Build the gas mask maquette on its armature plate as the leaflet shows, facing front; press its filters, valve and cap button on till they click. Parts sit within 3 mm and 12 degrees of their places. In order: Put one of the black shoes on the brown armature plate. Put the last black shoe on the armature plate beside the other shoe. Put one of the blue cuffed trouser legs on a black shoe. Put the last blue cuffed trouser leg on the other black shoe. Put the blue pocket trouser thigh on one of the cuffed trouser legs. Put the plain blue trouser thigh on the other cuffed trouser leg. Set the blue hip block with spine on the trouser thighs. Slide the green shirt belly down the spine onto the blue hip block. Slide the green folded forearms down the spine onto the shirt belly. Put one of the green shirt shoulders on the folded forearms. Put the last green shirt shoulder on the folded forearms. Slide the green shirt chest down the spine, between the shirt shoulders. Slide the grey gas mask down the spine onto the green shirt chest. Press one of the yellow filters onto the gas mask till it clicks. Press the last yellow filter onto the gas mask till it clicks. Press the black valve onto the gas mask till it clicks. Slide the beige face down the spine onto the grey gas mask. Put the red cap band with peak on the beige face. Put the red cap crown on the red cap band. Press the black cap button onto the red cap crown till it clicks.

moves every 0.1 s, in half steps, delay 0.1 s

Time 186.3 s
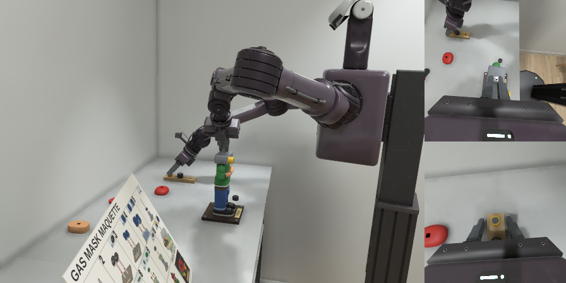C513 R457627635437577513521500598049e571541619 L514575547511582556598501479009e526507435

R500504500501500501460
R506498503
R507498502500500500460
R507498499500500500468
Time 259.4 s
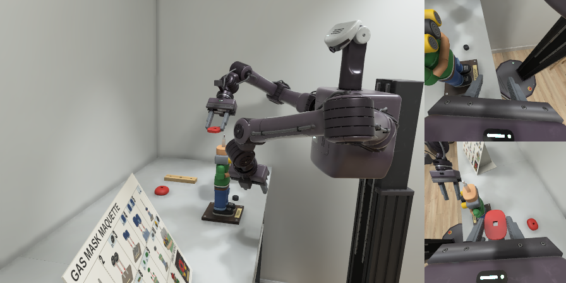C513 R507563579476574437407500536049e581535668 L540602522532572562589500454055e571527425

R544456429497480500500
R536466439496486501500
R529474449499488501500
R517492460499492501500
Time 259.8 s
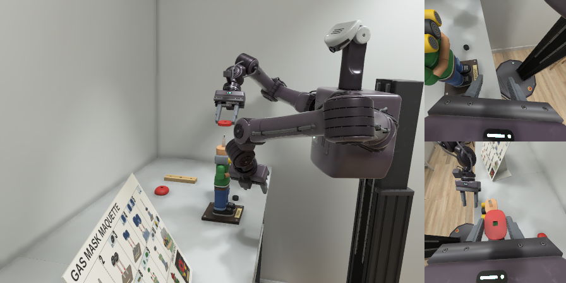C513 R515555564484572433403500523049e574532664 L540602522532572562589500454055e571527425

R505506470
R502508485
hold
hold
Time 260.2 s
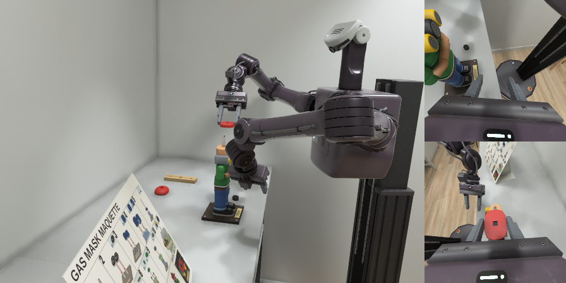C513 R516555559486572432402500521049e570531662 L540602522532572562589500454055e571527425

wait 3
R501500501
hold
R501500501
hold
hold
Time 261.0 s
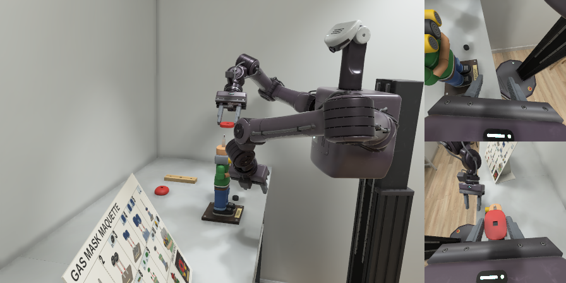C513 R516556559485572432402500521049e570531662 L540601522532572562589500454055e571527425

R498500477500498500500
R493504452
R490506439500498500500
R490508439500496500500
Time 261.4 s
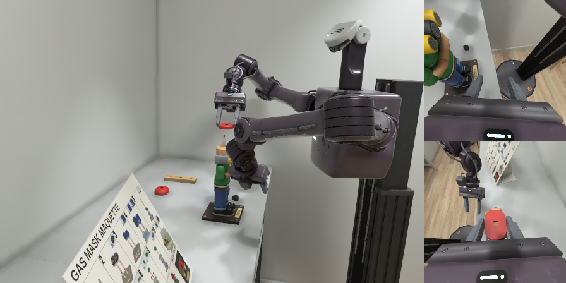C513 R515556552486572432402500520049e566531659 L540601522532572562589500454055e571527425

R493518457
R498530477e485504487
R502530493e497506500
R504522499
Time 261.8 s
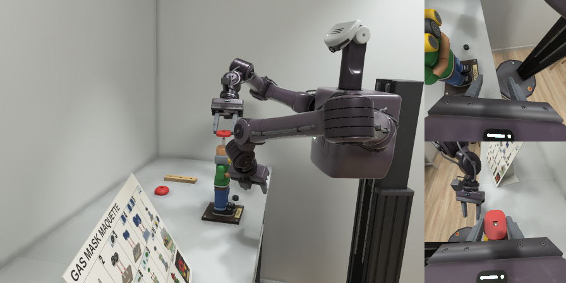C513 R513561544488572432402500518049e559530654 L540601522532572562589500454055e571527425

R504512502
hold
hold
hold
R503516500
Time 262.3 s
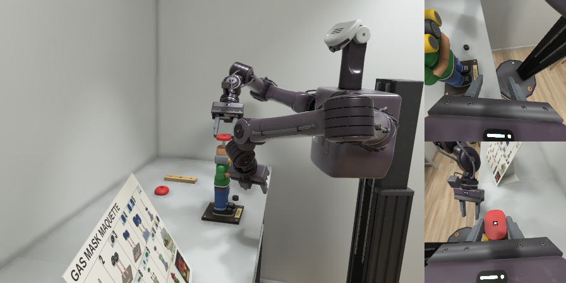C513 R513564544487572432402500518049e560531655 L540602522532572562589500454055e571527425

R503532500
R501534501
R501522501
R503510500
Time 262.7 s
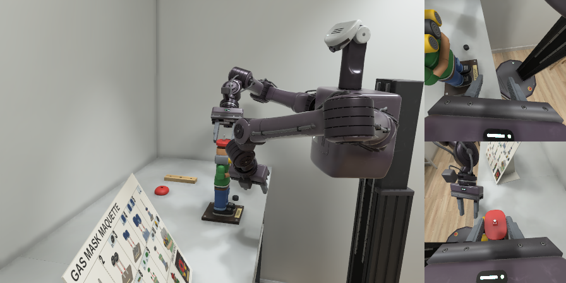C513 R513569544487572432402500518049e560533655 L540602522532572562589500454055e571527425

hold
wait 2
R503500500500500500510
hold
hold
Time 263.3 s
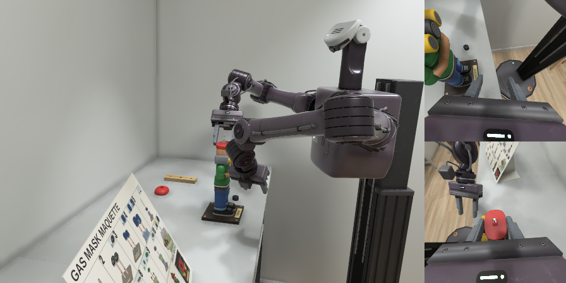C513 R513571544487572432402500518049e560534655 L540601522532572562589500454055e571527425

R503498500
hold
hold
R504482519
R500464535
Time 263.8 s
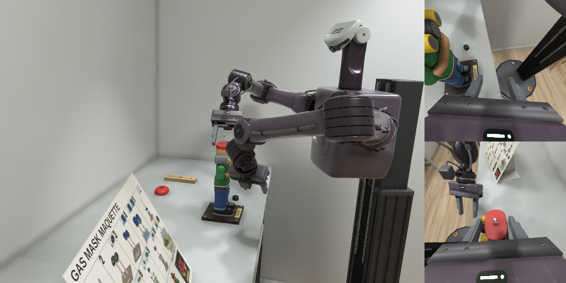C513 R513571544488572432402500518059e560534655 L540601522532572562589500454055e571527425

R481454550504500499500
R455458561507498499519
R431484564510498499500
R418516565511498498500
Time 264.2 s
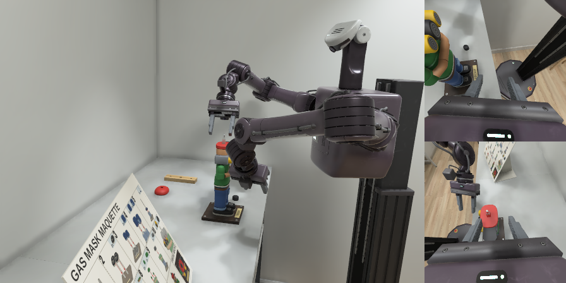C513 R508562555488574434402500518059e563531657 L540601522532572562589500454055e571527425

R418544562511500498500
R424564559510500499500
R431576555511500500500
R434580556511500500500e471502472
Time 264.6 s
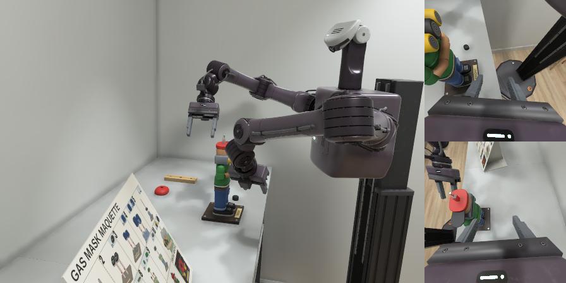C513 R490571568490579439401501517078e558530653 L540602522532572562589500454055e571527425

R434582553510498499500
R436582551508500500500
R437586550508500500500
R439586549510500499500
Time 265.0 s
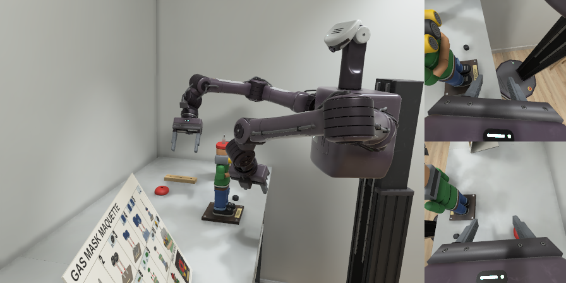C513 R475589580492583445401500516078e552532647 L540602522532572562589500454055e571527425

R442580546510500499500
R446574542508500500500
R453566538507500502500
R461560531506500500500
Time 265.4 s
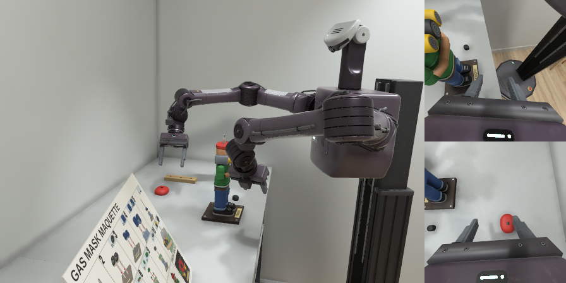C513 R462607591493587450401501515078e542535634 L540602522532572562589500454055e571527425

R472554523506500500500
R481546515
R491538508
R500530503501500501500
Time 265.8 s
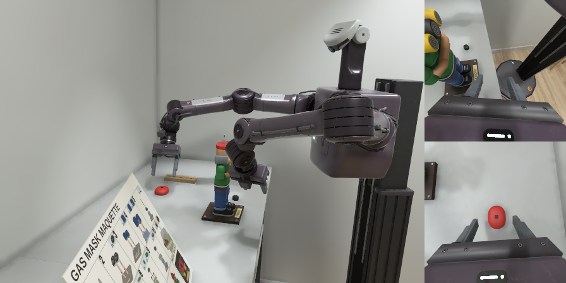C513 R454619596493588453401501515078e536542620 L540602522532572562589500454055e571527425

R506516500
hold
hold
hold
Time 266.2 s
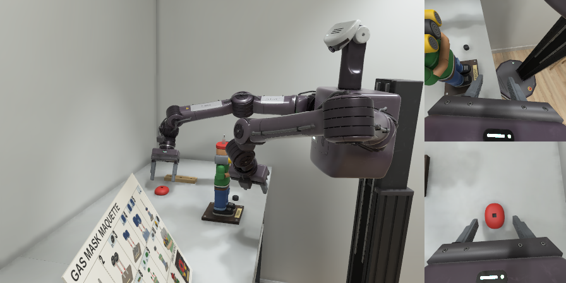C513 R454624597493588454401500515078e536544618 L540601522532572562589500454055e571527425

hold
hold
R509496497
hold
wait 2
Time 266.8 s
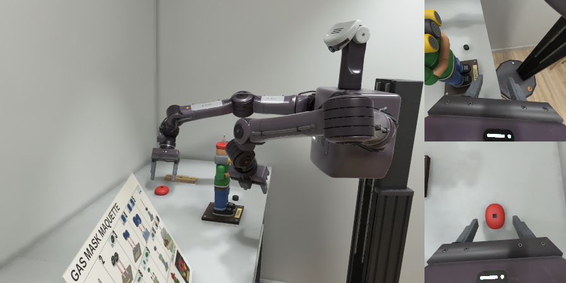C513 R454623596493588454401500515078e536544619 L540602522532572562589500454055e571527425

R506514495500502500500
R506530489500504500500
R505534485
R503530483
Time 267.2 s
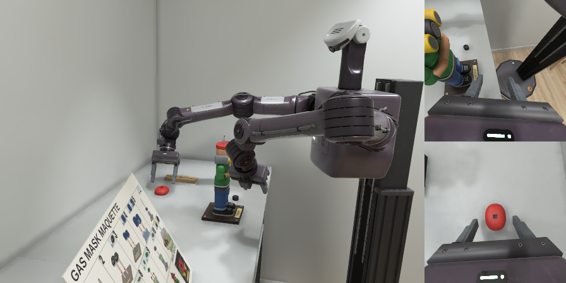C513 R454627595492588454401500516078e536546619 L540602522532572562589500454055e571527425

R503524486
R505518490500500500460
R505510493500502500460
R506504495500500500460
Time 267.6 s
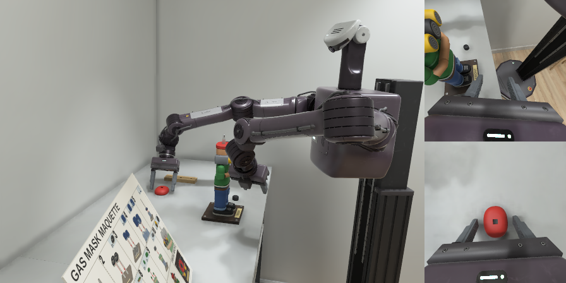C513 R454632592493588454401500516078e535549616 L540602522532572562589500454055e571527425

hold
R506498500500500500460
R506500500500502500460
R506500500500500500490
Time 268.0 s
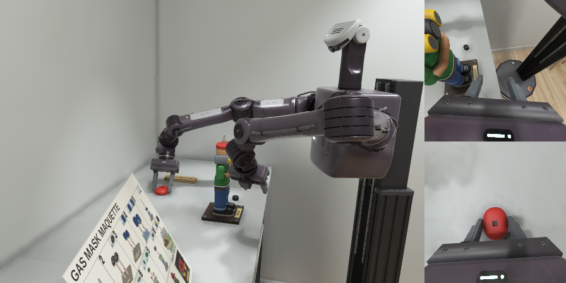C513 R454633592493588454401501516055e535550615 L540601522532572562589500454055e571527425

R506500500500500500490
R506500500500500500490
hold
hold
hold
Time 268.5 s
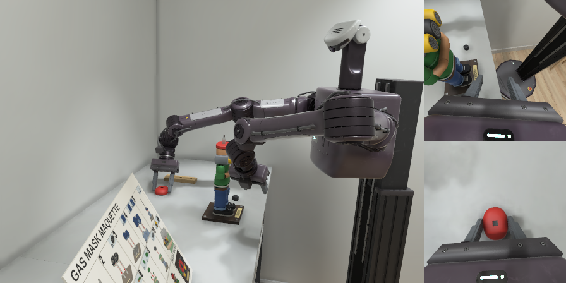C513 R454633592493588454401500517054e535550615 L540602522532572562589500454055e571527425

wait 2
R510474499
R514450498
R529428490
R547418481
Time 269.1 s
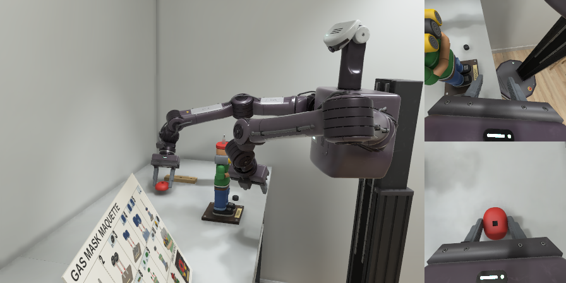C513 R455627591493589454401500517054e536546619 L540602522532572562589500454055e571527425

R559406475
R565404470
R566404469
R568406467499500499500
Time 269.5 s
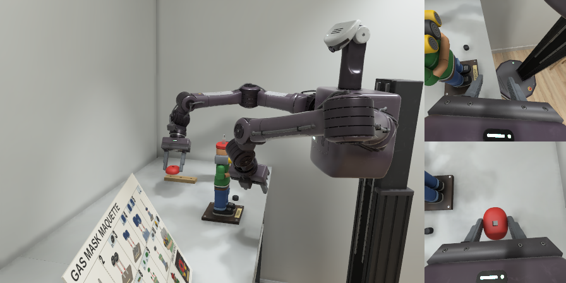C513 R467607586492588454401500517054e544537637 L540601522532572562589500454055e571527425

R569406466
R572408466e529460525
R575410463499502499500e532452522
R576412462e530454518
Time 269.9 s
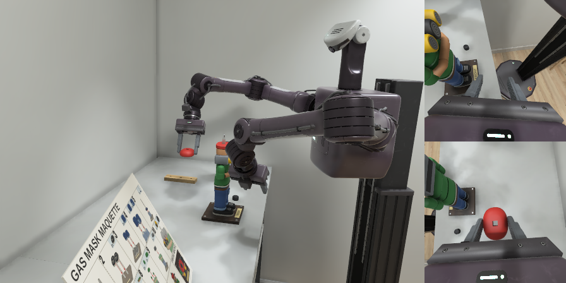C513 R482586579492588454402500517054e552530647 L540602522532572562589500454055e571527425

R579416462e531452512
R581420461e528458510
R578426461501502499500e527458505
R575434463e523464504
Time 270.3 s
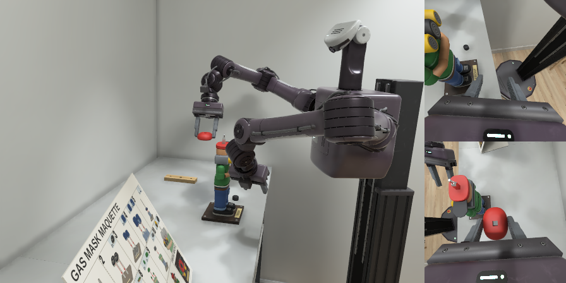C513 R499569570491588454402499518054e560520651 L540601522532572562589500454055e571527425

R568444467499502499500e517474501
R558452471499502499500e516476499
R551462472e514472495
R542472475e509478495
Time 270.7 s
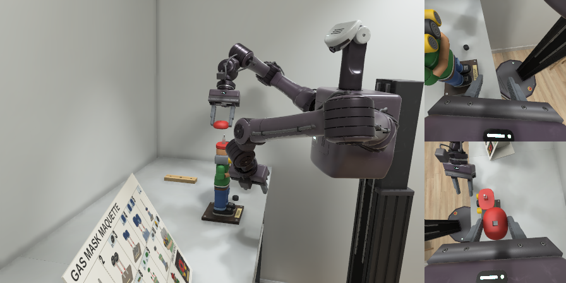C513 R512557563490588454402500520054e565513652 L540602522532572562589500454055e571527425

R526488476
R511504479
R502508487
R502502496
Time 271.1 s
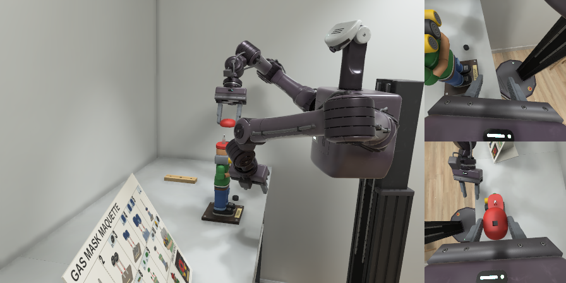C513 R517556559491588454402500520054e566510651 L540601522532572562589500454055e571527425

hold
hold
R503498500500502500500
R502500496
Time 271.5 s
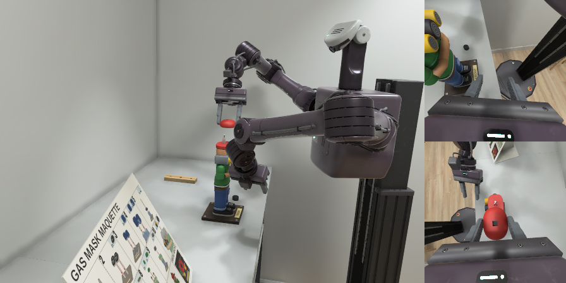C513 R517556558491588454402500520054e566510651 L540601522532572562589500454055e571527425

R497502479
R490504457
R488506443500502500500
R488508443
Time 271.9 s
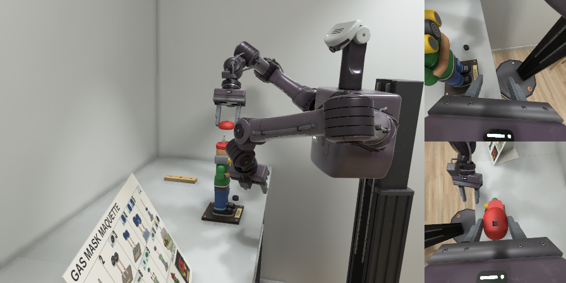C513 R515557552491589454402500521054e562509648 L540601522532572562589500454055e571527425

R494520462
R499530482
R502530496
R501522501
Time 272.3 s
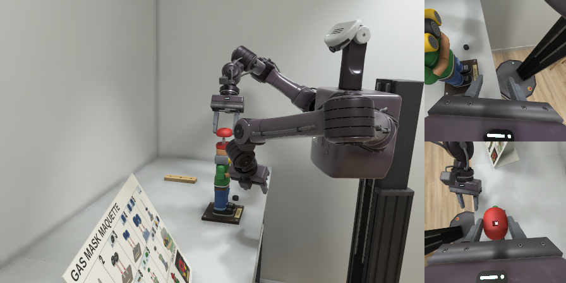C513 R513562544490589455402500522054e557509642 L540602522532572562589500454055e571527425

R503512503
hold
R503498500
hold
hold
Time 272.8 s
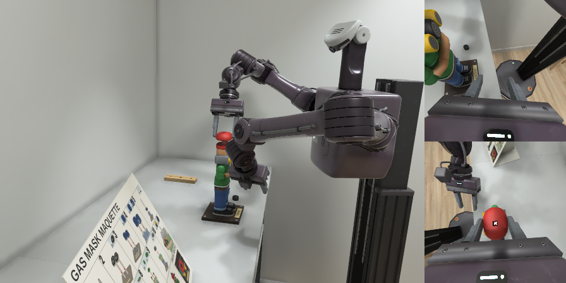C513 R513564544490588454402500522054e556511642 L540601522532572562589500454055e571527425

hold
R501498501
R500498503
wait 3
R501510501
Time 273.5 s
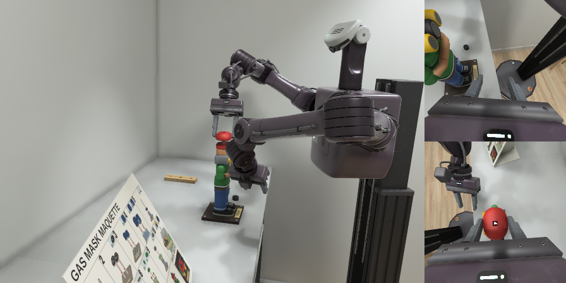C513 R513564545490588454402500522054e556511642 L540602522532572562589500454055e571527425

R503520500
R503520500
R501514501
hold
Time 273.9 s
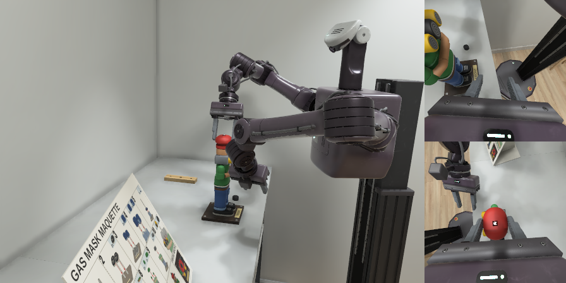C513 R513568545490588454402500522054e556512643 L540602522532572562589500454055e571527425

hold
hold
R503498500500500500511
hold
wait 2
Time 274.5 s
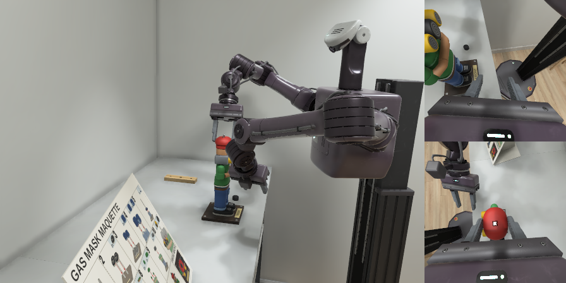C513 R513568545490588454402500522054e556513643 L540602522532572562589500454055e571527425

hold
hold
R501500501
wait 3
R505476509e510486502
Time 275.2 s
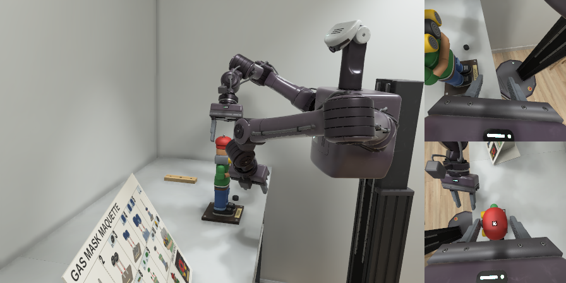C513 R513569545490588454402500522065e556513643 L540602522532572562589500454055e571527425

R508454523
R514448550
R520458572500504500486
R521482576500516500500
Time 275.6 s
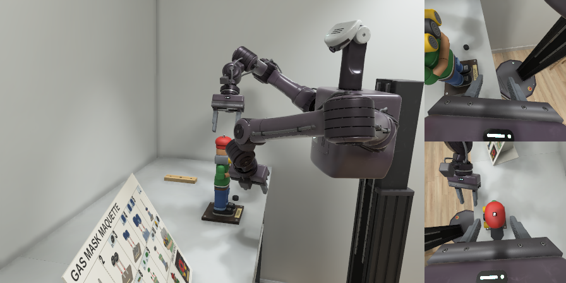C513 R515560552490588454403500522065e560510646 L540602521532572562589500454055e571527425

R521514570501528499500
R522558556501528499500
R524592543500520500500
R527608538501516501500e533550538
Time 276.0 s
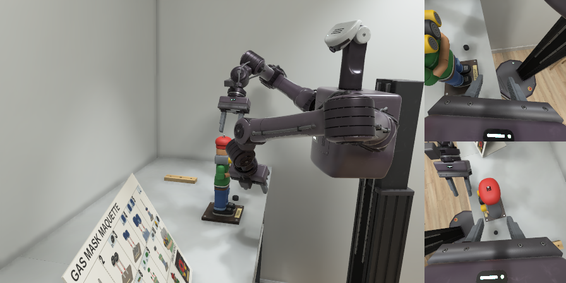C513 R519567566482589457408501539051e570517657 L540601522532572562589500454055e571527425

R528608536501514501500
R528606536500512500500
R530604538500512500500
R527598535500512500500
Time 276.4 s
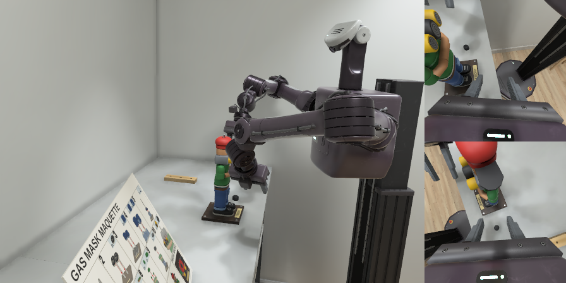C513 R525591574478589459413500549051e578529665 L540601522532572562589500454055e571527425

R524592532500510500500
R522582529500508500500
R517572525499508501500
R515562519
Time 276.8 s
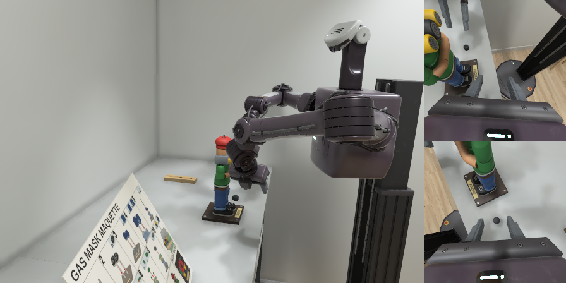C513 R529611581475588461416500555051e586538670 L540601522532572562589500454055e571527425

R511552512501504501500
R505540506
R503530500
R501516499
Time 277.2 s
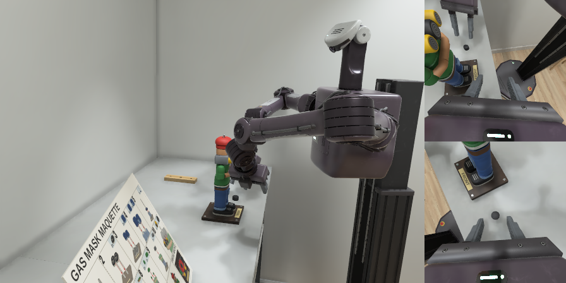C513 R531622584473588462418500557051e589542671 L540601522532572562589500454055e571527425

hold
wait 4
R501498499
hold
hold
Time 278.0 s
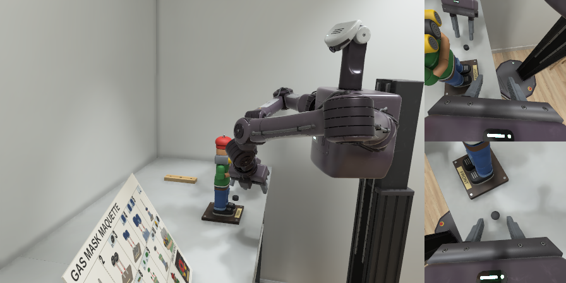C513 R531623583473588462418500557051e589542671 L540601522532572562589500454055e571527425

R497514494e480496494
R493530487e466496490
R489532485e464498487
R493530487e469500488
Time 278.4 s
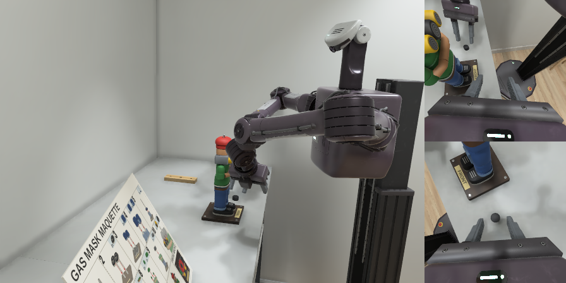C513 R530627581473588462418500557051e585542670 L540601522532572562589500454055e571527425

R495524488
R497518491499498499460
R497510494500500500460
R500504497500500500460
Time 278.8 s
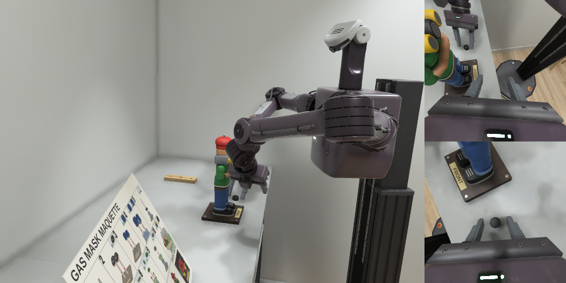C513 R528633579474588461417501556051e580542668 L540601522532572562589500454055e571527425

hold
R503500500499500501460
R501500499499500501473
R503500500500500500500
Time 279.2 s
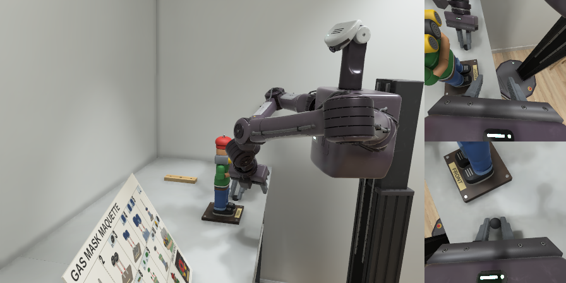C513 R528633579473588461418500557024e579543668 L540601522532572562589500454055e571527425

hold
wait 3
R503476497
R506450495500498500500
R513428485500492500500
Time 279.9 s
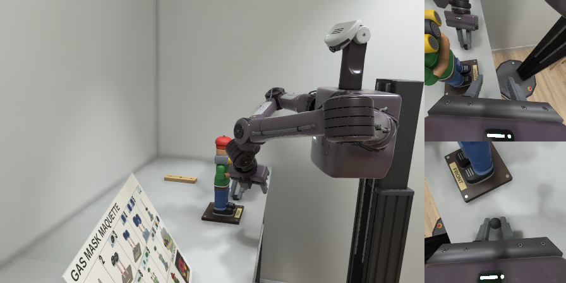C513 R528631579474588461418500557024e580542668 L540602522532572562589500454055e571527425

R522416471501488499500
R531406463503484500500
R534400457501482499500e479456486
R533396456501480499500
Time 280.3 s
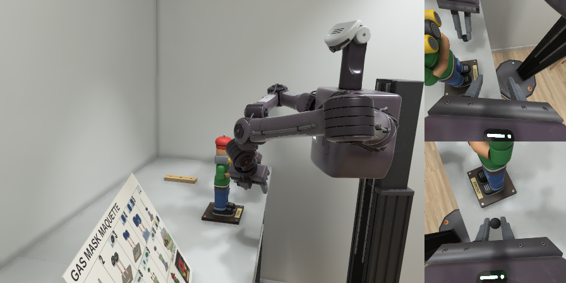C513 R532613574477588459413500550024e580538668 L540601522532572562589500454055e571527425

R529394454500480500500
R519392455500480500500
R503392459500482500500
R482392463499484499500
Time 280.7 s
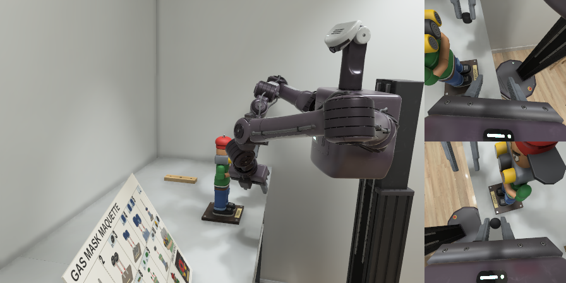C513 R538591564483589457407500537024e576527664 L540601522532572562589500454055e571527425

R464398468499484499500e472446466
R449410474500488500500e472448464
R441422481499492501500
R444434487499494501500
